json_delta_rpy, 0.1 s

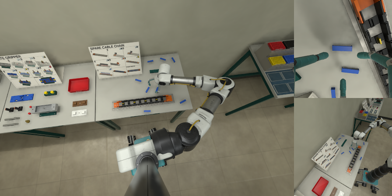R 498 -233 62, 11 15 -98, -42 91 9, 79, tips 0 -47 200, 40 23 200, -40 23 200. Base. Camera 34 -25 1095, 35 -10 -93, -28 -96 0

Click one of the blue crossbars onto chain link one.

{"arm": {"position": {"x": -0.5, "y": 0.0, "z": -4.6}, "rotation": {"roll": 0.5, "pitch": 0.1, "yaw": 0.0}, "grip": 0.46}}
